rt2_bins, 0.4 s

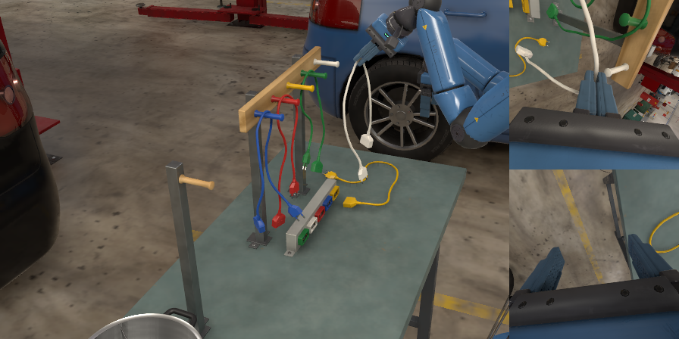R 531 -341 159, 0 0 -100, 0 100 0, 94. L 610 25 428, 70 5 -71, 71 10 70, 5. Base. Camera -31 1432 980, 51 -71 -49, -83 -55 -6

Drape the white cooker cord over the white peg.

0 128 128 128 128 128 128 0 179 113 133 127 168 127 255 128 128 128
